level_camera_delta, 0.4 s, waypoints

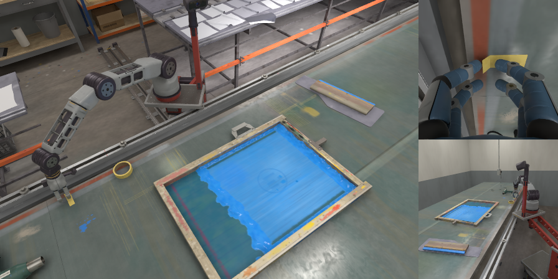R -756 1075 651, -14 98 -10, 61 1 -79, 20, tips 18 -17 146, 18 18 147, -18 19 146, -18 -17 147. Base. Camera 1097, -4 74 67, 100 6 0

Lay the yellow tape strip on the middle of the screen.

R501499500500500500485t500508500i500492500m500494500r500509499 B500500500
